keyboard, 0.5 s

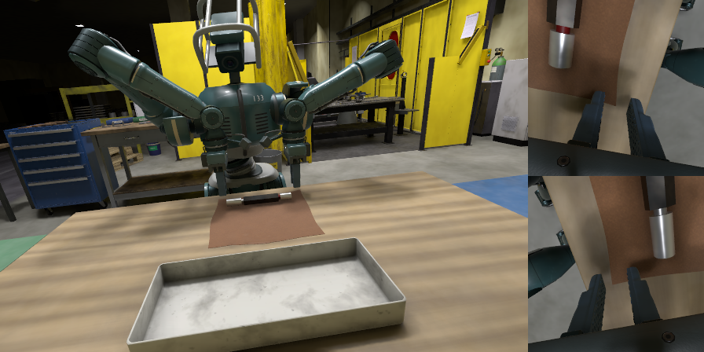R -145 279 708, 0 100 -1, 9 -1 -100, 25. L 71 281 733, 0 100 0, -8 0 100, 25. Base. Camera 1172, -3 33 94, 100 9 0

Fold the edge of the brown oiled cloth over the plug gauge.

R> a3 f12 L> d1 f11 s4
